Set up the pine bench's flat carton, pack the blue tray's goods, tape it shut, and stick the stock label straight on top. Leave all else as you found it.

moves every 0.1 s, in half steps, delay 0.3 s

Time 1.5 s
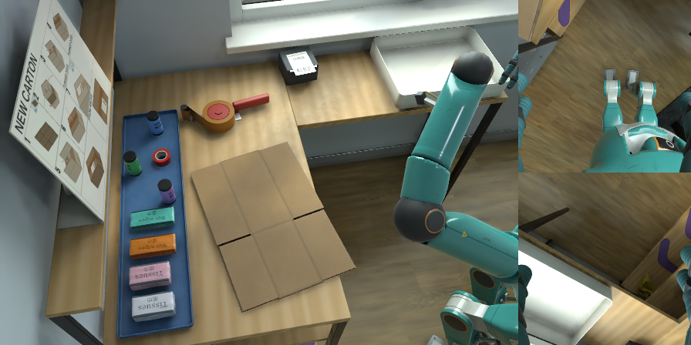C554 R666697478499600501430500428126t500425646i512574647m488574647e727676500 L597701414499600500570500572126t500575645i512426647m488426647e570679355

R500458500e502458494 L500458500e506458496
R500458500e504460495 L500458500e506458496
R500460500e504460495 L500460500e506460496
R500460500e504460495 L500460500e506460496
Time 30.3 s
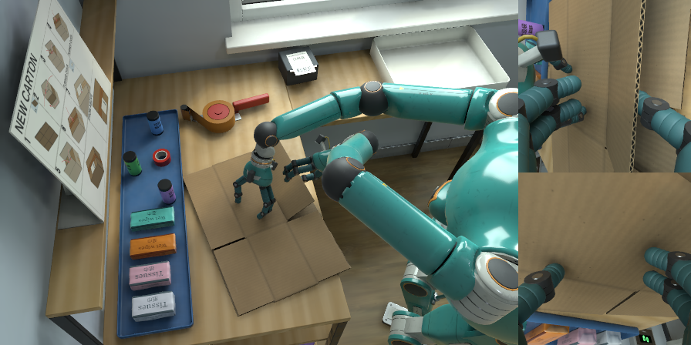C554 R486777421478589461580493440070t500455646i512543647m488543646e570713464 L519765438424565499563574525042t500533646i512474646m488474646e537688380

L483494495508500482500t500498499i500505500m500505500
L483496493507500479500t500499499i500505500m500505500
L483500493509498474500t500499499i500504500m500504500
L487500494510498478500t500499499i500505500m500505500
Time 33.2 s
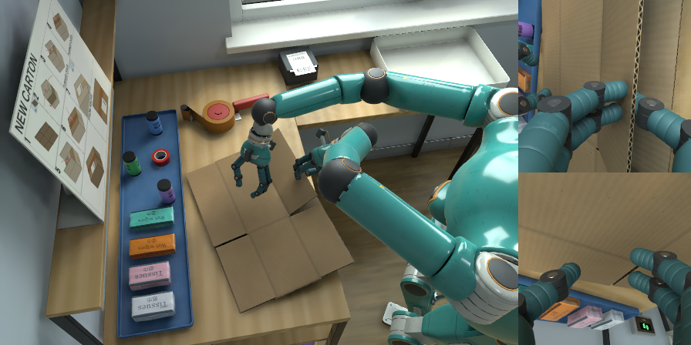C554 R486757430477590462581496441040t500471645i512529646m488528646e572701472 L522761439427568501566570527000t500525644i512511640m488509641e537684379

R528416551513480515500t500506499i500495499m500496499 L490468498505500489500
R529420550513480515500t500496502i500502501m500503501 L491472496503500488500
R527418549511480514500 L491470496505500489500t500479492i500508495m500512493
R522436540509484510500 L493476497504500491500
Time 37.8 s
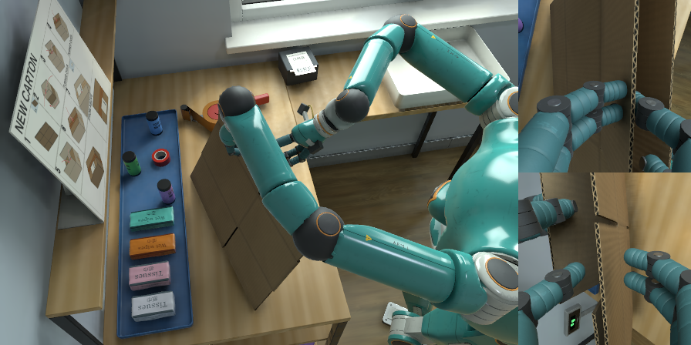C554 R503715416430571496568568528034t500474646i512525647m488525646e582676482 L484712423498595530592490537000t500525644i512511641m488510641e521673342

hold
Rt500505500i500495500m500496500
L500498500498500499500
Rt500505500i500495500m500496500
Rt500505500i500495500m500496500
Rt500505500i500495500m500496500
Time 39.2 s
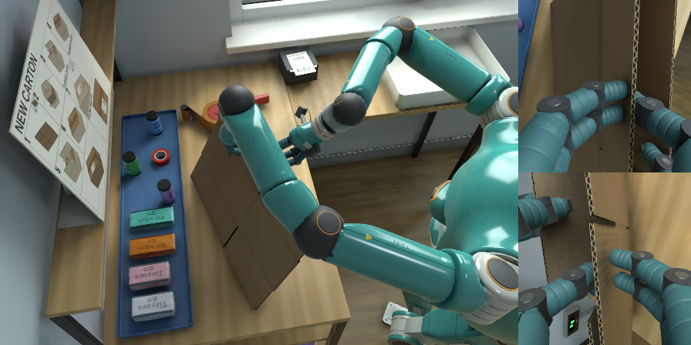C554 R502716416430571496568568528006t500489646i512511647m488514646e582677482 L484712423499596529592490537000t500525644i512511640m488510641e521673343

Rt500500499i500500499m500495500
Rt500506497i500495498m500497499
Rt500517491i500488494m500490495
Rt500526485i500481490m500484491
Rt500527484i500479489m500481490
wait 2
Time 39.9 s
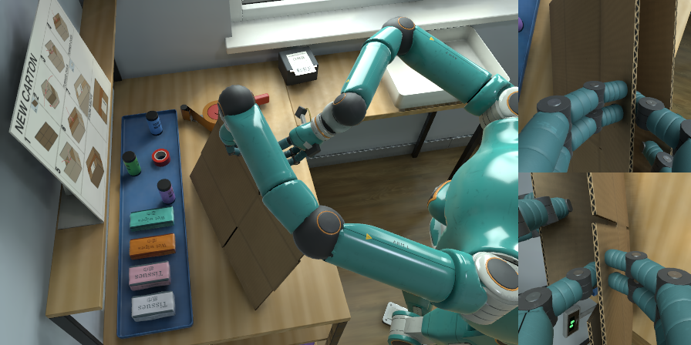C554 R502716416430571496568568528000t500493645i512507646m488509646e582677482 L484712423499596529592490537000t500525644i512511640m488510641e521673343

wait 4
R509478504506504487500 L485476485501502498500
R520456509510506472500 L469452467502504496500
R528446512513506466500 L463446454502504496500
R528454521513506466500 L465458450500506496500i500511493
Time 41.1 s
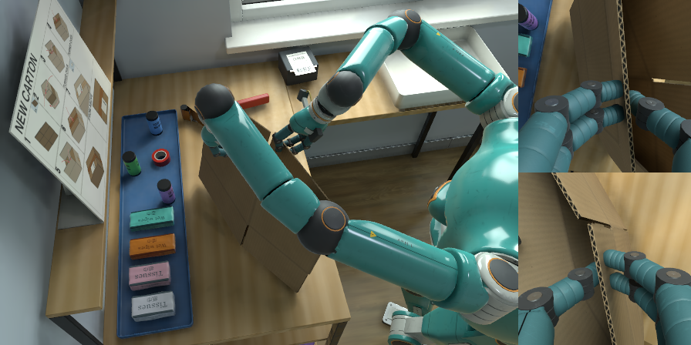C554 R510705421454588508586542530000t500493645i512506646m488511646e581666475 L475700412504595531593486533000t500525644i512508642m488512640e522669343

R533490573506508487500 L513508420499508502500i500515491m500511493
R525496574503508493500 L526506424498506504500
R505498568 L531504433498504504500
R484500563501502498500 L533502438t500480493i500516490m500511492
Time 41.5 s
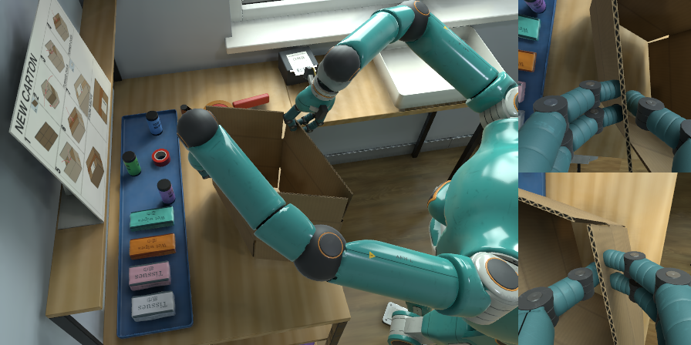C554 R518701433468594514592527528000t500493645i512506646m488510646e585663478 L473701397506595531595485528000t500525644i512507642m488511640e520670332

R465500555 L538502447498502499500e516496428
R457500549 L543500451e517494435
R453500543 L550498456e521496437
R453500538t500524485i500481491m500478489 L549502462e519500445
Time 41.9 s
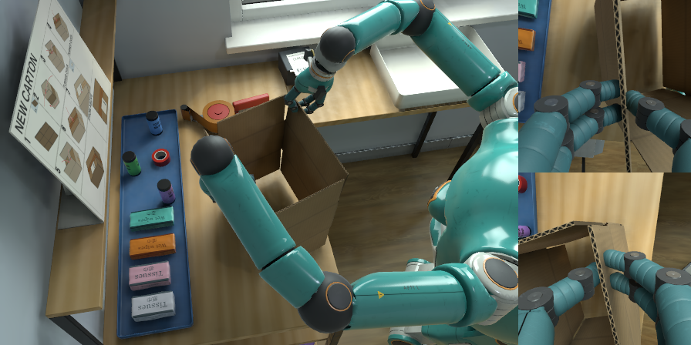C554 R516701449471594516594524526000t500494645i512506646m488511646e589664485 L481702381505595531596487527000t500525644i512508642m488511641e522671308

R470498524 L532500477i500516489e513502466
R489496510 Le505500489
hold
hold
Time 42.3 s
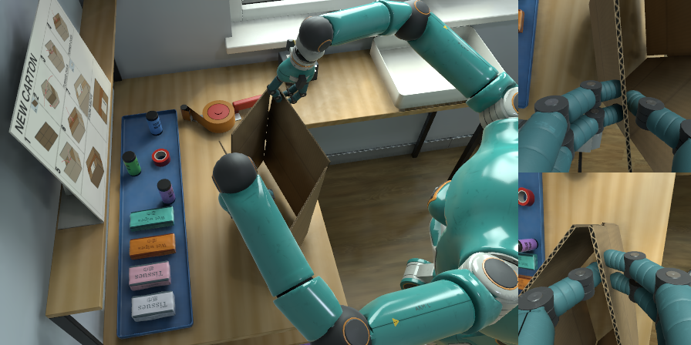C554 R507701456472594516594524526000t500494645i512506646m488510646e587666482 L490702373505595531596487526000t500525644i512508642m488511641e526671296

hold
hold
R526498481 L477500518
R549500462 L453500538
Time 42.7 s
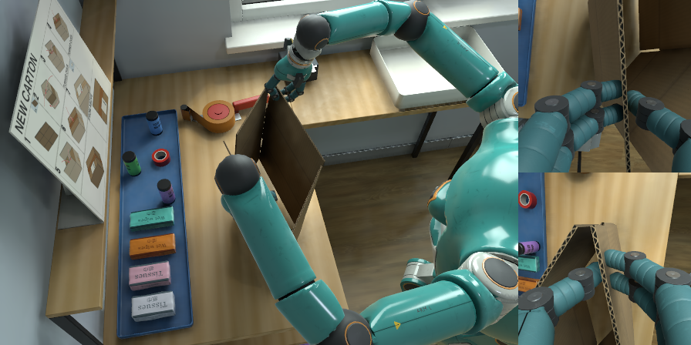C554 R507701457471594516594524526000t500494645i512506646m488510646e587666482 L490702373505595530596486526000t500525644i512508642m488511641e526671296

R552500455 L449500548
R548498451 L455502548
R539498450e502486494 L464502548
R529502454e498488490 L473504547
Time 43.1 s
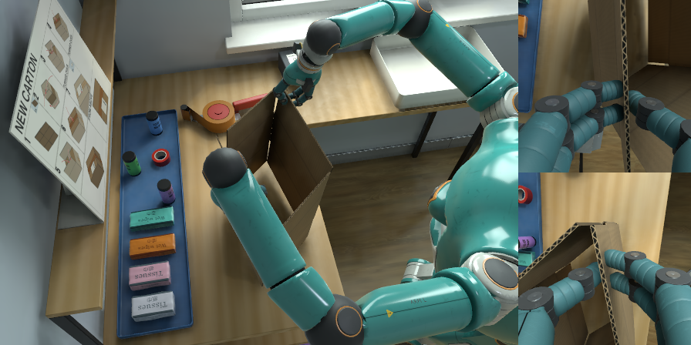C554 R513701452471594517594524526000t500494645i512507646m488510646e589665484 L484702378506595530595486526000t500525644i512509641m488511641e524671302

R519512467e494498493 L483512534
R510518482e497506501 L490520518
R504514491e499504502 L495514507
L499506502
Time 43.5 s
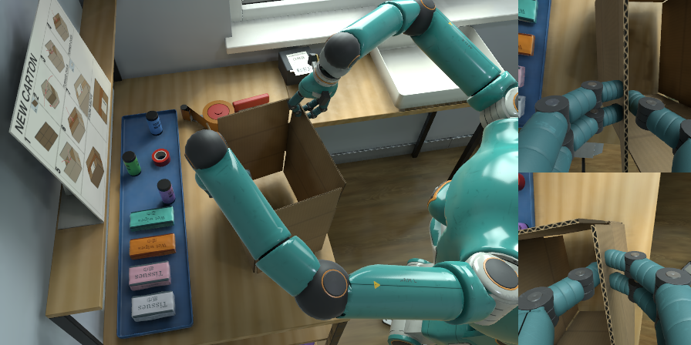C554 R521702442471594517594524526000t500494645i512507647m488510646e589663484 L477703388506595530596486526000t500525644i512509641m488511641e520672317

hold
Li500516489
Rt500519490i500484493m500484492 Lt500484495i500512492m500509494
R500500500t500506497i500494498m500494498 Lt500495498i500504497m500503498
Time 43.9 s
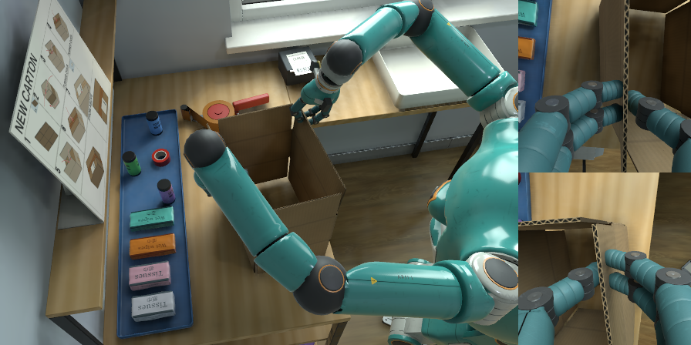C554 R522704440471594517594524526000t500494645i512507647m488510646e589664484 L476705390506595530596486526000t500525644i512509641m488511641e520673319

Rt500499500i500501500m500501500 Lt500501500i500499500m500499500
Rt500498500i500502500m500502500 Lt500502500i500498500m500498500
Rt500498500i500504500m500504500 L500500500t500503500i500497500m500497500
Rt500497499i500504500m500504500 Lt500503500i500496500m500496500
Rt500487499i500513499m500512500 Lt500512500i500476503m500480503
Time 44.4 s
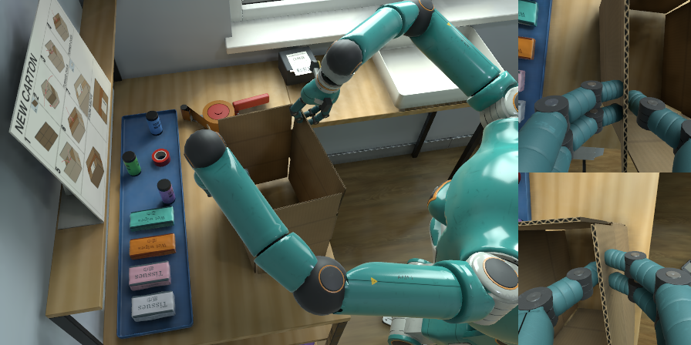C554 R522704440471594516594524526001t500491646i512508647m488511647e589664484 L476705390505595530596486526002t500527645i512508642m488510641e520673319

Rt500484500i500516500m500514500 Lt500513501i500469504m500466505
Ri500513500m500510500 Lt500509501i500473504
Lt500501500i500481502m500478502
Rt500497500 Lt500496500i500490501m500489501
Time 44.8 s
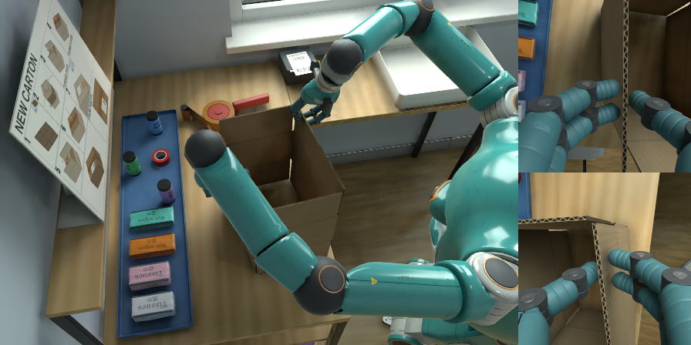C554 R522704440471594516594524526016t500483645i512516647m488518646e589664484 L476705390505595530596487526020t500534645i512496643m488499643e520673319

Lt500494500
Lt500493500
Lt500494500
Li500499500m500499500
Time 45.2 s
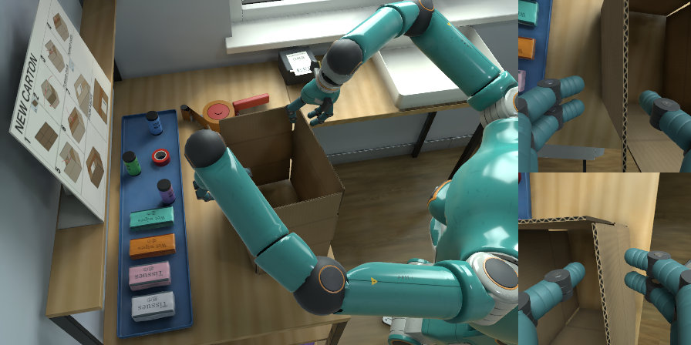C554 R522704440471594516594524526035t500473645i512526647m488525647e589664484 L476705390505595530596487526049t500538645i512472646m488472646e520673319

hold
hold
hold
hold
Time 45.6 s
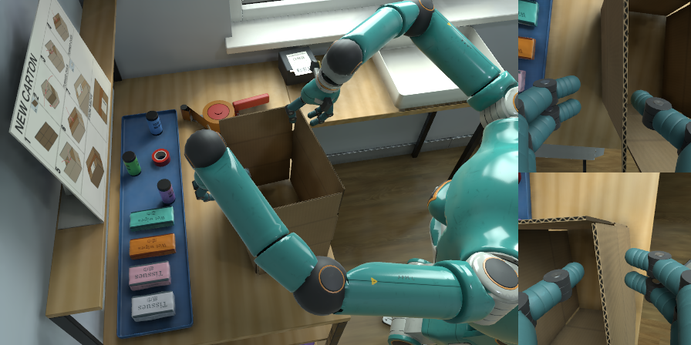C554 R522704440471594516594524526036t500473645i512526647m488526647e589664484 L476705390505595530596487526044t500531645i512470646m488470646e520673319

hold
R500470500 L500470500
R500442500 L500442500
R500428500 L502428501
R500438500 L500438500
R500460500 L500460500
R500488500
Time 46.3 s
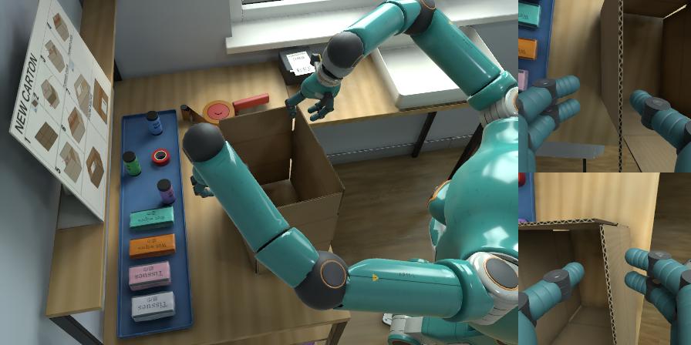C554 R522698440471594516594525526036t500473645i512526647m488526647e589661483 L476699390505595530596487526044t500531645i512470646m488470646e521670321

hold
hold
hold
B500498503
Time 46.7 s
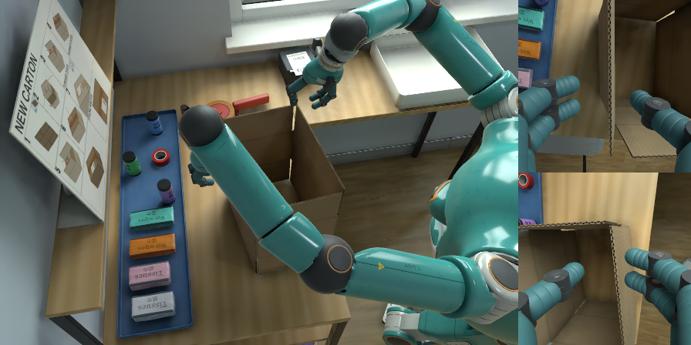C554 R522689440471594516594524526036t500473645i512526647m488526647e589658480 L476690390505595530596486526044t500531645i512470646m488470646e522666325

B500494509
B501489517
B502484523
B502480529
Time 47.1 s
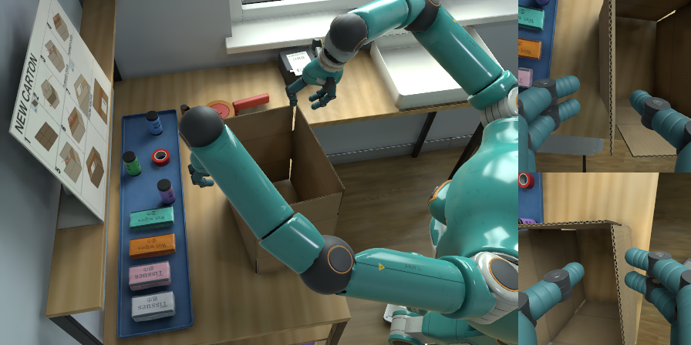C554 R521689439471594516593524527036t500473645i512526647m488526647e588658480 L476690389505595530595487527044t500531645i512470646m488470646e523666325

B502477535
B503474540
B504471545
B504468549
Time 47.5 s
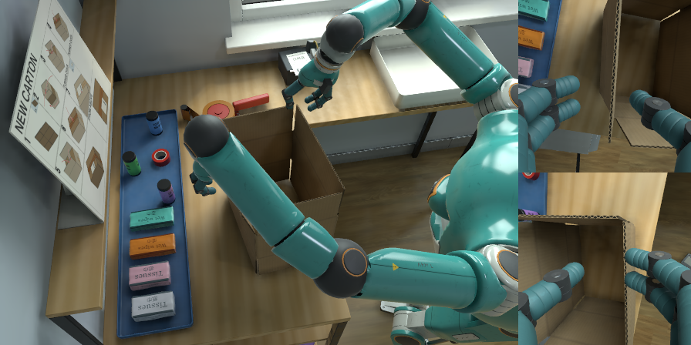C554 R519689438470594514591524533036t500473645i512526647m488526647e584658483 L477690384503595530593487534044t500531645i512470646m488470646e527666323

B504466552
B504464554
B505463556
B505463557
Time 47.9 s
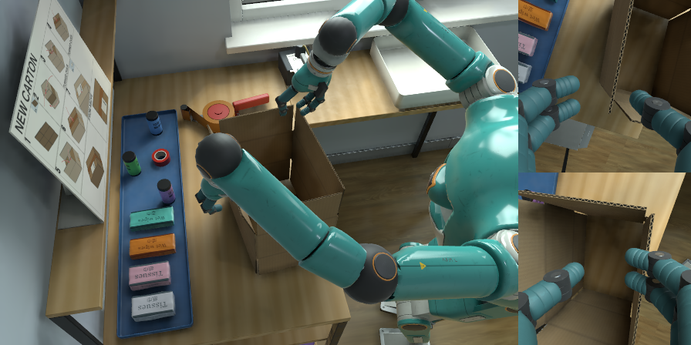C554 R514689433468594510586524546036t500473645i512526647m488526647e573658487 L480690374498595531588487546044t500531645i512470646m488470646e538666321

B505463558
B505464556
B505464554
B504466552
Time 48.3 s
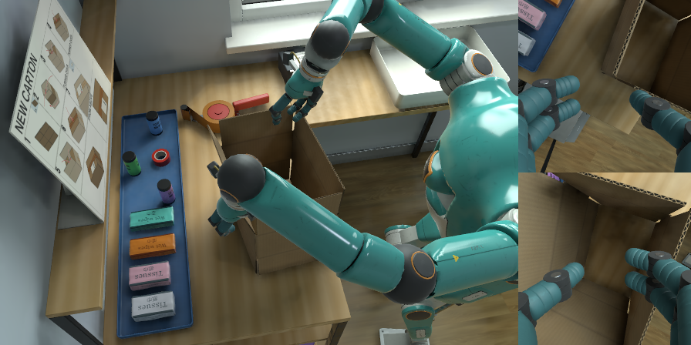C554 R509689426467594503575524561036t500473645i512526647m488526647e555658490 L487690362493595530577487562044t500531645i512470646m488470646e556666321

B504468549
B503470545
B503473541
B503477535
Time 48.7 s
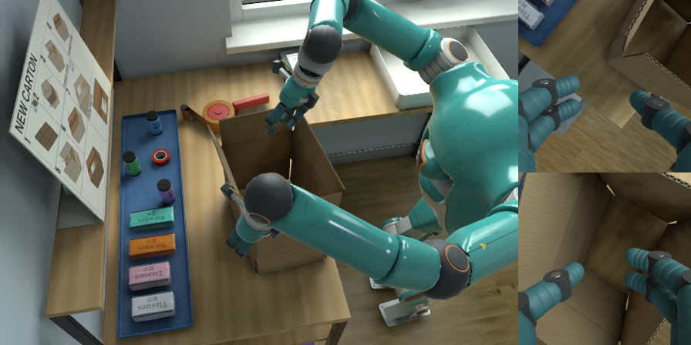C554 R506689420467594498565524572036t500473645i512526647m488526647e541658490 L495690352488595528566487574044t500531645i512470646m488470646e569666323

B502481530
B501485524
L501500498 B501489517
B501493510
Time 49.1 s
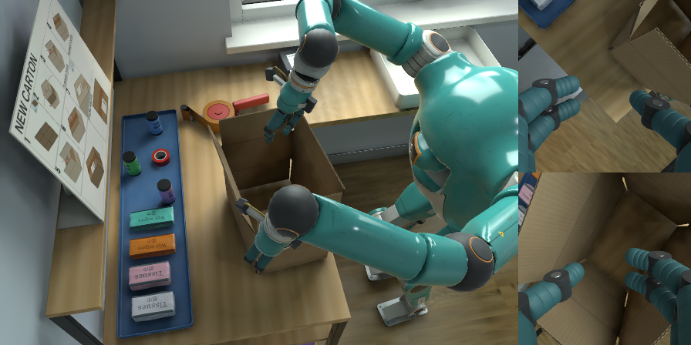C554 R504689415467594495557524579036t500473645i512526647m488526647e533658489 L500690347485595527558487580044t500531645i512470646m488470646e576666325

hold
hold
hold
hold
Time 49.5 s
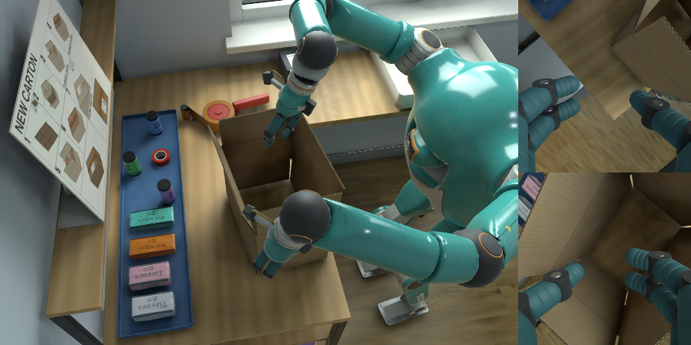C554 R503689413468594493553524581036t500473645i512526647m488526647e528658488 L502690345484595526555487583044t500531645i512470646m488470646e580666327

hold
hold
hold
R500500500497500501500t500499500i500501500m500501500 Lt500501500i500499500m500499500
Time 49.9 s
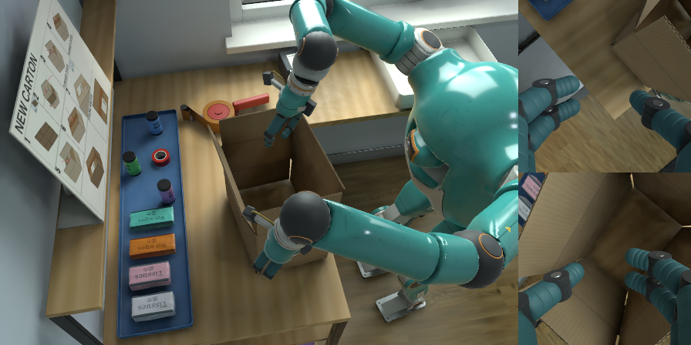C554 R504689413468594493553524581036t500473645i512526647m488526647e528658488 L502690345484595526555487583044t500531645i512470646m488470646e580666327

R493500506486504503500t500491500i500509500m500510500 L501500507502498501500t500509500i500490500m500490500
R488500512473508506500t500483500i500518500m500518500 L502500516503498503500t500518500i500482500m500482500
R486502518466510507500t500482500i500518500m500518500 L502500520505498504500t500524500i500476500m500475500
R485502515466510509500m500513500 L502500520506496502500t500527500i500473500m500474500
R485500513466510509500 L503500519504496502500t500528500i500472500m500472500
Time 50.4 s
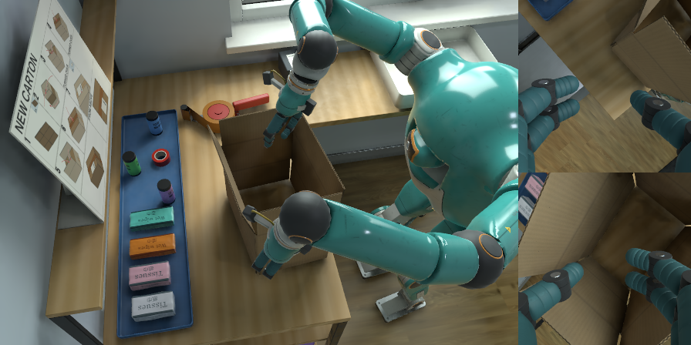C554 R503689414466593487555531578044t500469645i512530647m488530647e527660494 L502690346483595527554486583053t500535646i512466646m488466647e581666326

R485500513466510507500 L504500517503496503500t500521499i500483500m500484500
R485502515465510506500 L503500519505496504500t500510499i500489499m500489499
R487502516464510508500 L503500519506496502500t500503499
R487502516466510509500 L500500520506498502500t500501500
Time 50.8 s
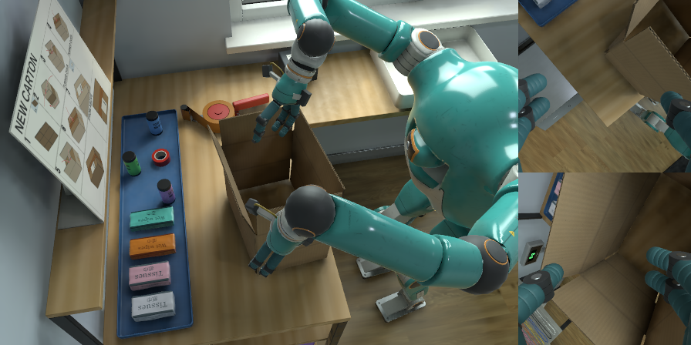C554 R499689416458584467557553563075t500454645i512545647m488545647e528665508 L503690350481594529553485584120t500569646i512432647m488433647e582667324

R485502513466510507500 L503500519505498504500
R484504513466510507500e520518554 L503500519503496503500
R485502513466510509500e523518553 L501500518503496503500
R487502514466510509500 L501500518506498502500
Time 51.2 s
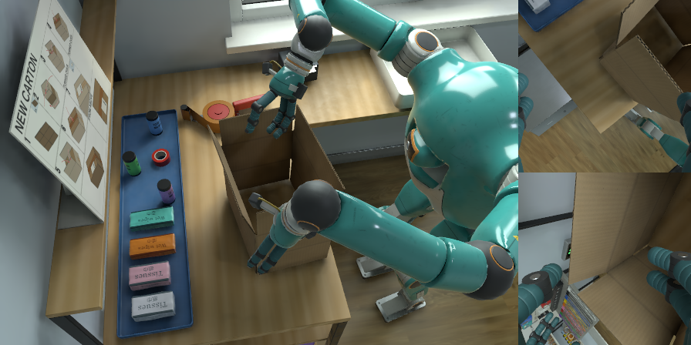C554 R496689419451573452558569544075t500453645i512545647m488546647e529670518 L503690354478592531551484585126t500575645i512426646m488427647e583667322

R485504513466508507500 L503502519506498502500
R484502513466508509500 L503500519505496504500
R485504513464510508500 L503500519503496503500
R485502513465508506500 L505498519504496502500
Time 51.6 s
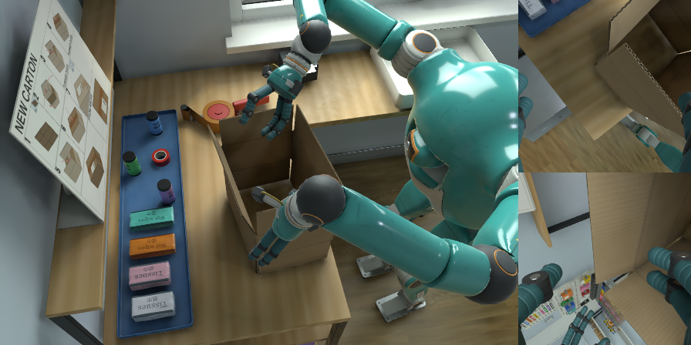C554 R492689422442553438555582518075t500453645i512545647m488546647e535676532 L504690359475591534549482585126t500576645i512426646m488427647e585668320

R485500515465504506500 L504496521506494502500
R483500519463500504500 L505496524506492502500
R485498520464494502500 L505494524504490502500
R486496522465488500500 L507490525504490500500
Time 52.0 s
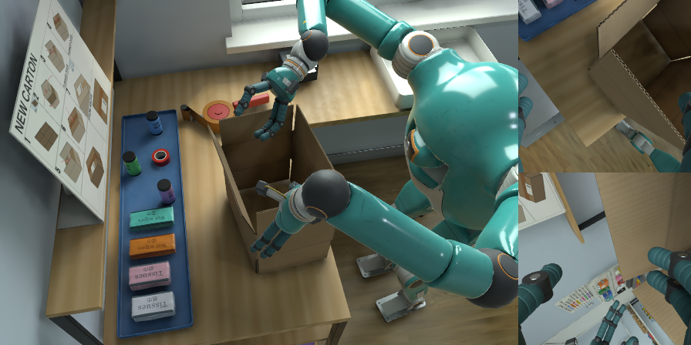C554 R489689425435532431551586492075t500453645i512545647m488546647e539682540 L504690363471589535547481586126t500576645i512426646m488427647e586669319

R486494522468484499500 L509488526505488498500
R486494522470478498500 L510486526505486498500
R488492523473474497500 L509484524504486500500
R491494525478472495500 L512484523503484497500
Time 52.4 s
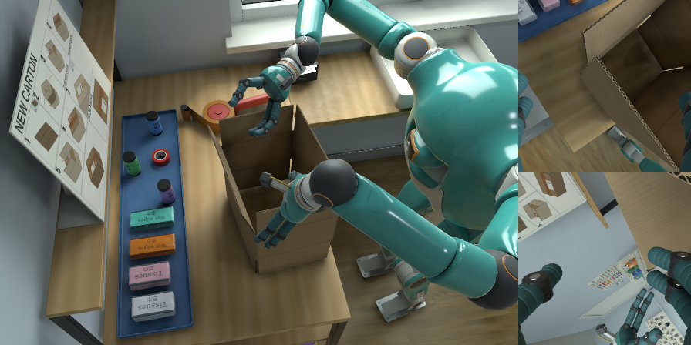C554 R486688429440511421551582473075t500453645i512545647m488546647e544687547 L506689368468588536540478589126t500576645i512426646m488427647e587668319

R491492525481470494500 L512484523504484495500
R493492525484468491500 L513486525504482495500e503478508
R497496527490468487500 L513488525505482493500
R502496529499470482500 L516490524506482492500
